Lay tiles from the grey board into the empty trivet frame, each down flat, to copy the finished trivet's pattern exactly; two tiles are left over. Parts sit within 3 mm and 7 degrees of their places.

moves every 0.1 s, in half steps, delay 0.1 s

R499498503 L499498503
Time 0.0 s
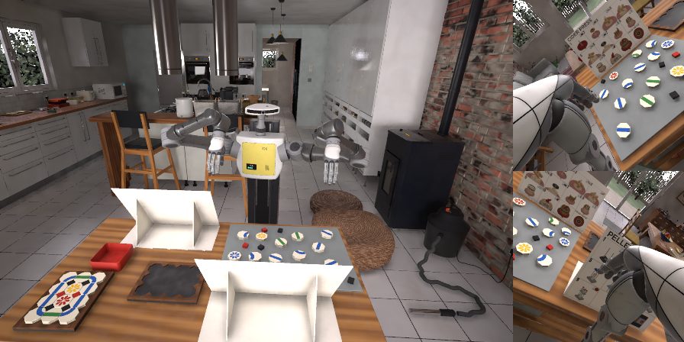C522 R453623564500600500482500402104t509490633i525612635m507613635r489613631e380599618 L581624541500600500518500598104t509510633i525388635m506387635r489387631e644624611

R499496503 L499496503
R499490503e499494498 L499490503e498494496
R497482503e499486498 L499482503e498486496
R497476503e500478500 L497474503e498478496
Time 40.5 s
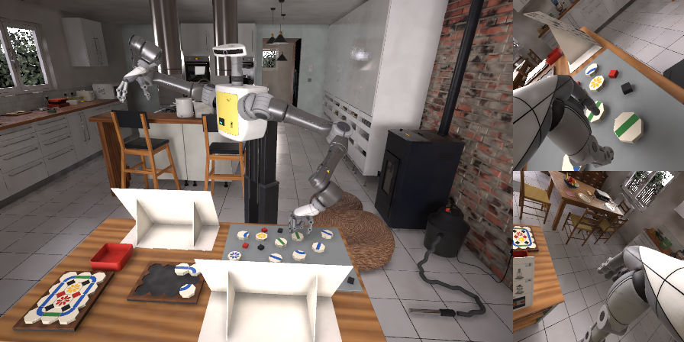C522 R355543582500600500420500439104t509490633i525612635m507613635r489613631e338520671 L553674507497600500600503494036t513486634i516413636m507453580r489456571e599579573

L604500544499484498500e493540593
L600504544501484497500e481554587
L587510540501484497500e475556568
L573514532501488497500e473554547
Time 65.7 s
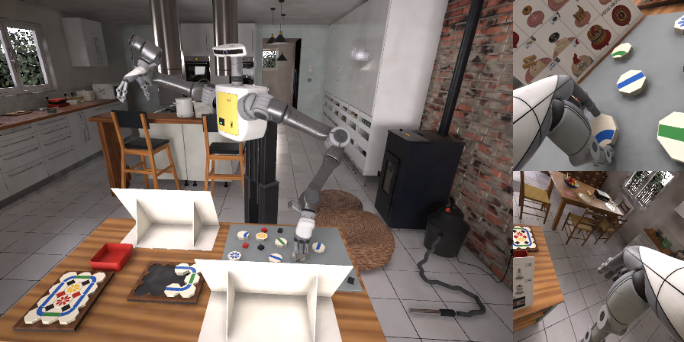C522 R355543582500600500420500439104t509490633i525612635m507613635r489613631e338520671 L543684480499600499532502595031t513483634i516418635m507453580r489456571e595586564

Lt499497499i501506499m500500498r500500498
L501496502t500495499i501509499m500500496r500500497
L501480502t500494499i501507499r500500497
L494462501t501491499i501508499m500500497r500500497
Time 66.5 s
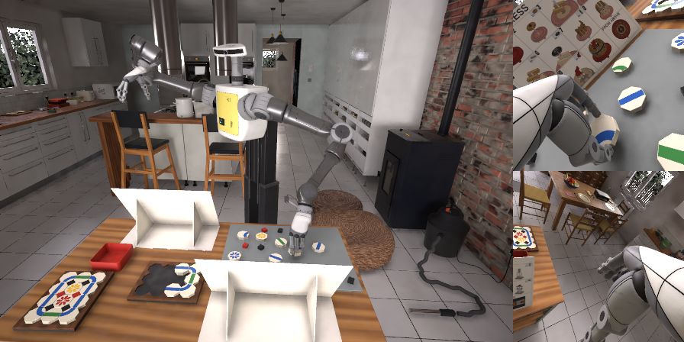C522 R355543582500600500420500439104t509490633i525612635m507613635r489613631e338520671 L534675477499600498534502594031t513483634i517419635m507453574r489456565e594581555

L396492467498510501500e462524427
L397494469498510501500t501491499m500500497r500499497
L397494469498510501500
L395494470498510501500
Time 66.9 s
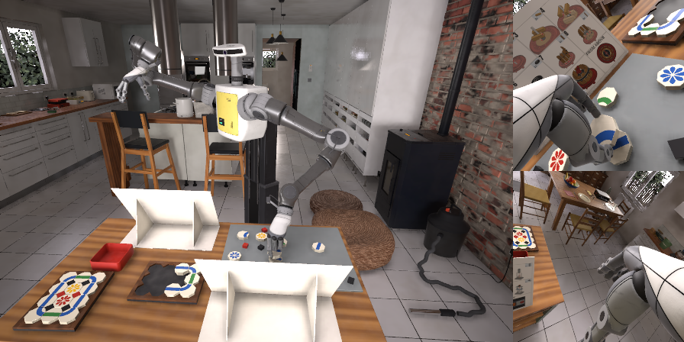C522 R355543581500600500420500439104t509490633i525612635m507613635r489613631e338519671 L511674469499600497541503591031t513483634i516419635m507453570r489455561e585587540

L394496468498510501500t501491499m500499498r500499499
L396496467498510501500
L396496467498510501500e433528436
L397496469499510503500
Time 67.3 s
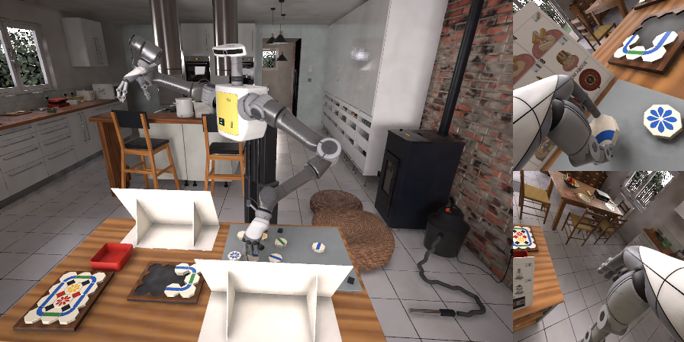C522 R355543582500600500420500439104t509490633i525612635m507613635r489613631e338519671 L489674462498600497548504588031t513483634i516419635m507452568r489454560e571594526

L397494469499510503500
L397494469498510501500
L396494467498510501500
L397494469498510501500
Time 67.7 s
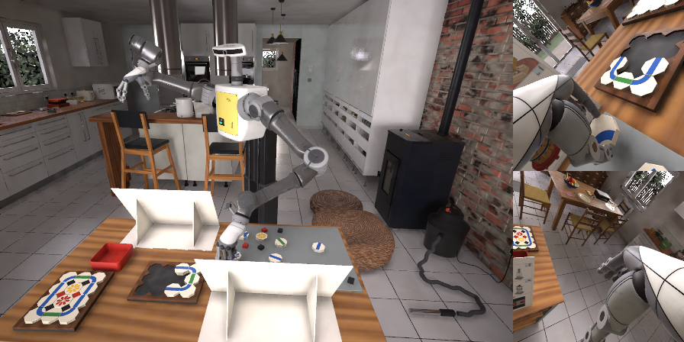C522 R355543582500600500420500439104t509490633i525612635m507613635r489613631e338519671 L466674454498600496554505584031t513483634i516419635m507452568r489454560e555600516

L394494468498510501500
L394494468499510503500
L397496469497510503500e403518464
L397496469496510502500
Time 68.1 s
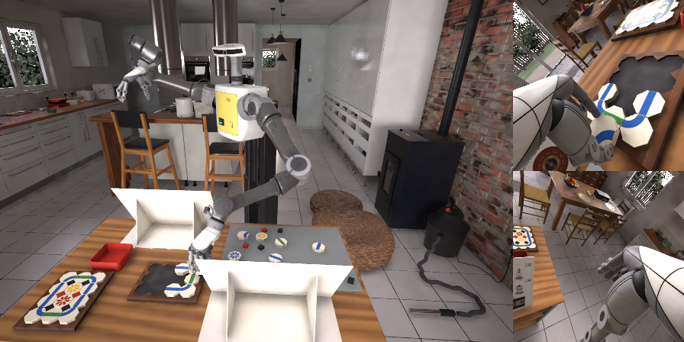C522 R355543582500600500420500439104t509490633i525612635m507613635r489613631e338519671 L443674447496600496560505580031t513483634i516419635m507452568r489454560e535605508

L397494469498508501500
L397494469499508503500
L397496469497510503500
L402500471496510502500
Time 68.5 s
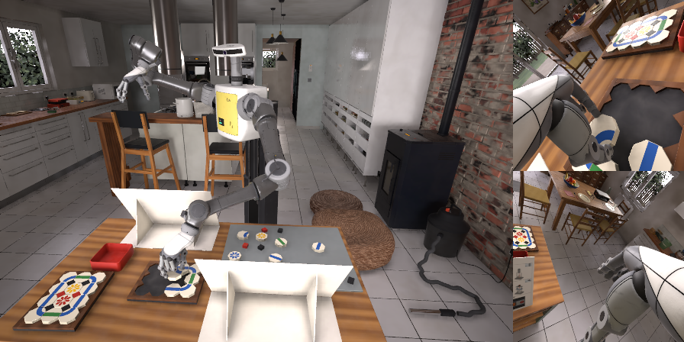C522 R355543582500600500420500439104t509490633i525612635m507613635r489613631e338519671 L420674439495600496565506575031t513483634i516419635m507452568r489454560e513607503

L414504474498508501500
L430508480498506501500
L455514487496504502500
L473516494
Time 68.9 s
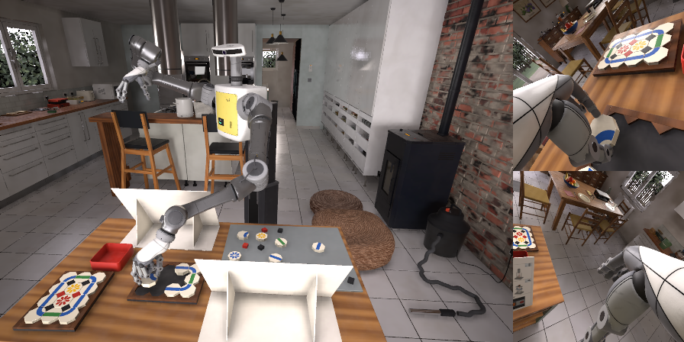C522 R355543582500600500420500439104t509490633i525612635m507613635r489613631e338519671 L403676434495600496570507571031t513483634i516419635m507452568r489454560e494606502

L490510498
hold
hold
hold
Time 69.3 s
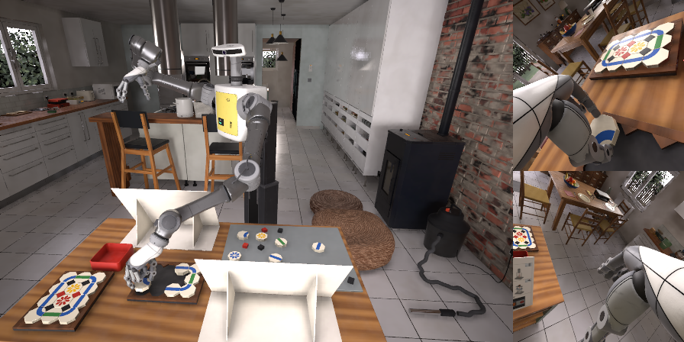C522 R355543582500600500420500439104t509490633i525612635m507613635r489613631e338519671 L400678433494600495570508571031t513483634i516419635m507452568r489454560e491607503

hold
hold
L502498505
hold
hold
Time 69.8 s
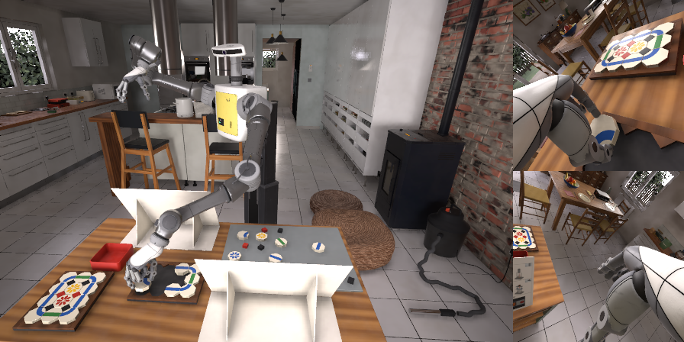C522 R355543582500600500420500439104t509490633i525612635m507613635r489613631e338519671 L400679433494600494570508571031t513483634i516419635m507452568r489454560e492607503

L502496504
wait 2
L499498503
L499502503499500498500
L500504504
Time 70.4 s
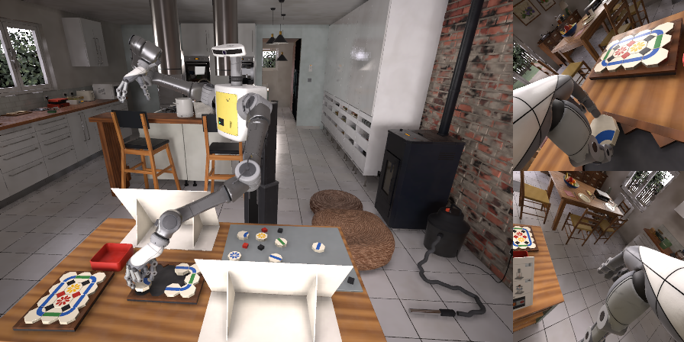C522 R355543582500600500420500439104t509490633i525612635m507613635r489613631e338519671 L400679433494600494570508571031t513483634i516419635m507452568r489454560e491608503

L500504504
L501508502
L501512502
L502512504t500491499i501509499
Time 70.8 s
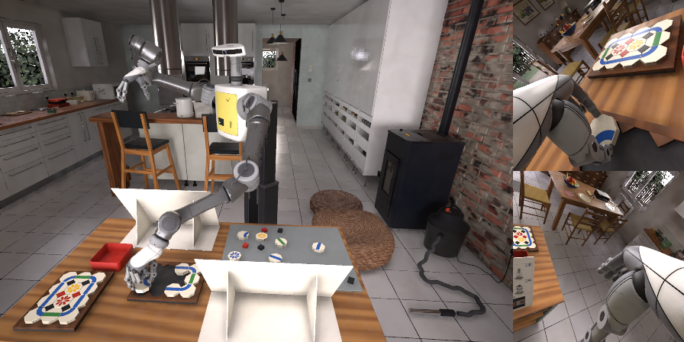C522 R355543582500600500420500439104t509490633i525612635m507613635r489613631e338519671 L400681433495600494570508571031t513483634i516419635m507452568r489454560e490608504

L500510504
hold
hold
hold
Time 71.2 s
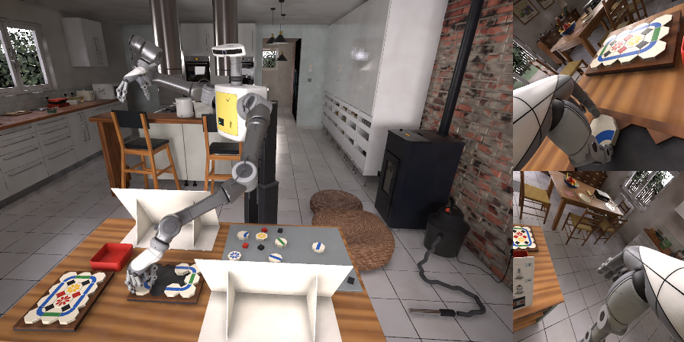C522 R355543582500600500420500439104t509490633i525612635m507613635r489613631e338519671 L400683433495600494570508571031t513483634i516419635m507452568r489454560e489609505

hold
Lt500496500i500504500
Lt500501500i500501500
Li500499500
hold
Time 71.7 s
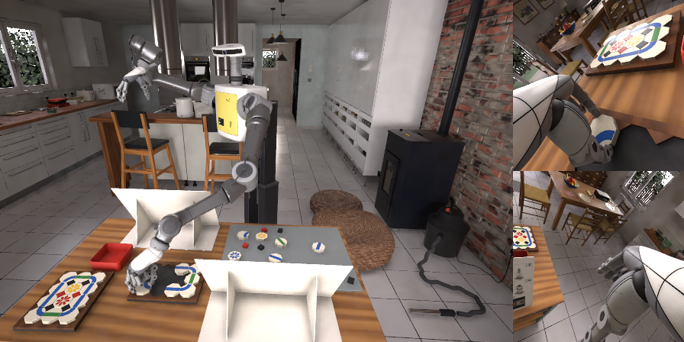C522 R355543582500600500420500439104t509490633i525612635m507613635r489613631e338519671 L400683433495600494570508571033t513484634i516418636m507452568r489454560e489609505

Lt500501500i500499500
L502498504i500499500
Lt499503500i500497500
Lt500502500i500496500m500501503r500501502
Lt500501500m500501505r500502505
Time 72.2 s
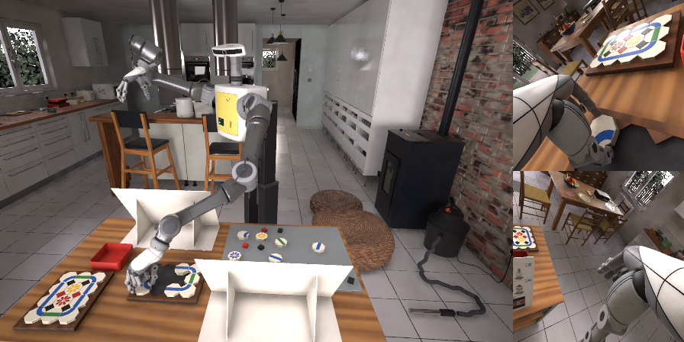C522 R355543582500600500420500439104t509490633i525612635m507613635r489613631e338519671 L400683433495600494570508571037t513486634i516415636m507452568r489454560e489609505

Lt500499500m500500506r500501506
L502494504m500500507r500501506
L504492505m500500506r500501506
L504484505m500501505
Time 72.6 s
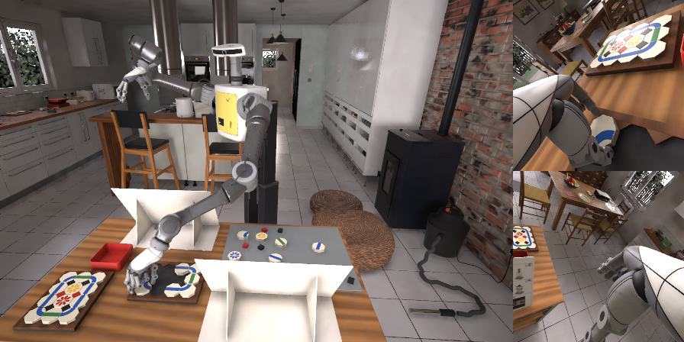C522 R355543582500600500420500439104t509490633i525612635m507613635r489613631e338519671 L400683433495600494570508571036t513485634i516413636m507453577r489456568e489609505

L502470504m500500503
L512462508r500500501e524484485
L535464515500502500500
L563474525502504499500r500500501
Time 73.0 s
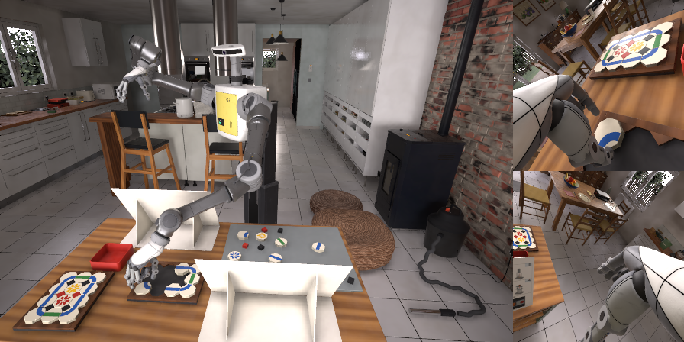C522 R355543582500600500420500439104t509490633i525612635m507613635r489613631e338519671 L403676435495600494570508571036t513485634i516413636m507453580r489456571e497607502

L585482535502506499500
L599490542502506499500
L601496547502506499500
L598498553504506498500
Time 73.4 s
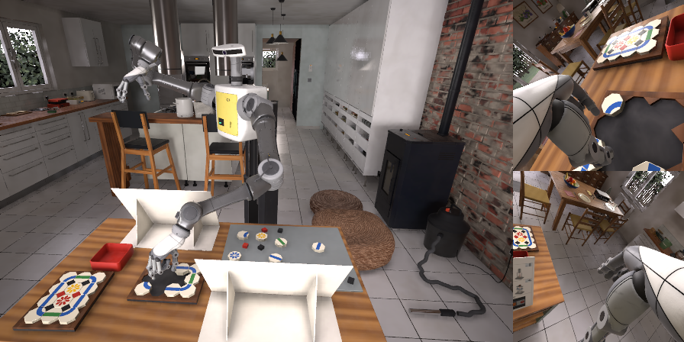C522 R355543582500600500420500439104t509490633i525612635m507613635r489613631e338519671 L423674442495600494573507568036t513485634i516413636m507453580r489456571e520605503

L595500559
L593500562504506498500e594472520
L589500568e590468522
L586500572502506499500e586472528
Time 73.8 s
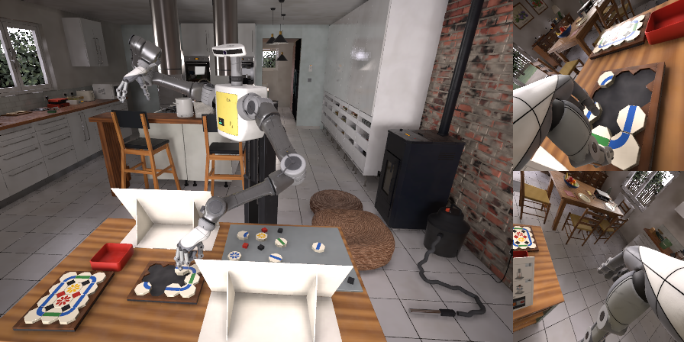C522 R355543582500600500420500439104t509490633i525612635m507613635r489613631e338519671 L443674455496600495575506565036t513485634i516413636m507453580r489456571e542600507

L583500575504506498500
L578500579504506498500
L575500583502506499500
L571500587502506499500
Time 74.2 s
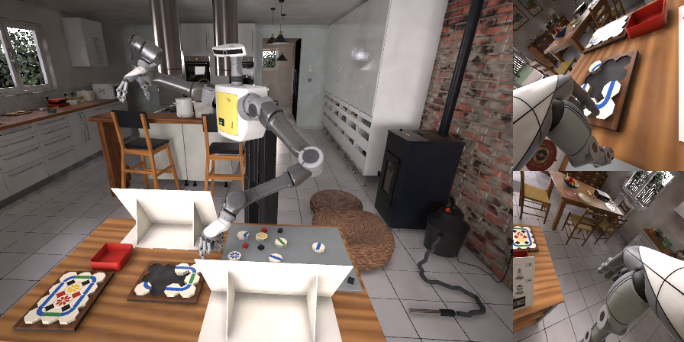C522 R355543582500600500420500439104t509490633i525612635m507613635r489613631e338519671 L460674471497600496578505562036t513485634i516413636m507453580r489456571e560595516

L566500591504506498500
L561500595504506498500
L558500597501506497500
L554502599501506497500
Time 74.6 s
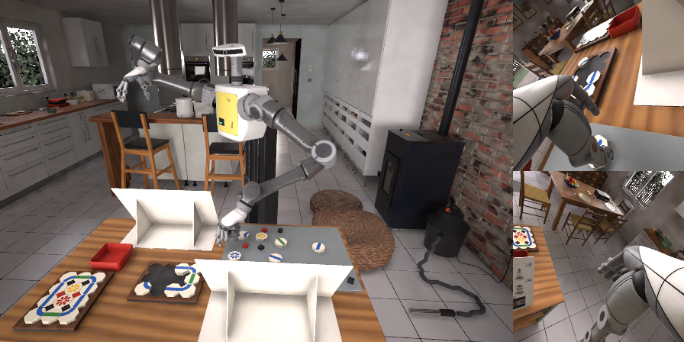C522 R355543582500600500420500439104t509490633i525612635m507613635r489613631e338519671 L473674490498600498581503559036t513485634i516413636m507453580r489456571e574592528

L548502599e547492558
L540504592502504499500e539496555
L533508580502504499500
L523514562502504499500
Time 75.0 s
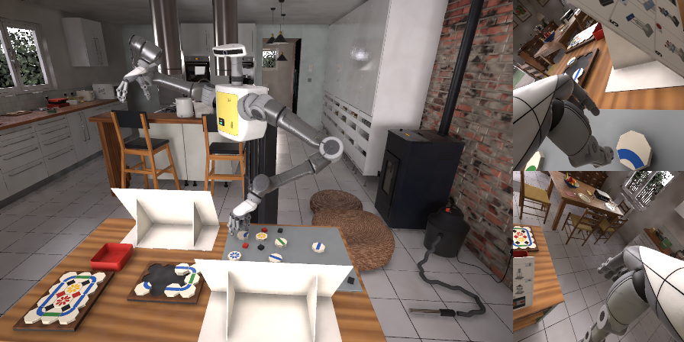C522 R355543582500600500420500439104t509490633i525612635m507613635r489613631e338520671 L482675509498600498583503556036t513485634i516413636m507453580r489456571e583591541

L515518544
L509514525
L505506511
hold
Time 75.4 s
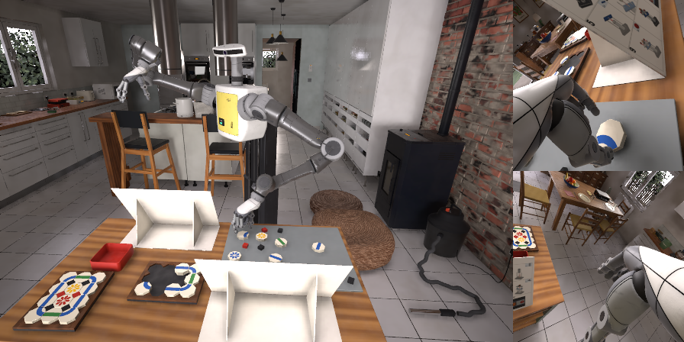C522 R355543582500600500420500439104t509490633i525612635m507613635r489613631e338520671 L484678515498600499583502556036t513485634i516413636m507453580r489456571e585593546

hold
hold
Le499508507
Le500528535
Le497546558
